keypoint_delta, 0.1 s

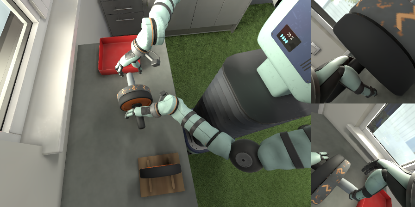R -106 495 343, 0 100 0, -99 0 -14, 62, tips 13 2 105, 18 77 105, 3 77 105. L -101 647 208, -43 90 0, 89 43 16, 62, tips 13 -2 105, 18 -77 105, 4 -77 105. Base. Camera 1521, -1 92 38, 100 1 0

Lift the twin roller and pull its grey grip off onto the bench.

R500500500505500501496500499t500500500i500500501m500500500 L500500500482492497518509503t501491500i500517500m500517500 B500500500
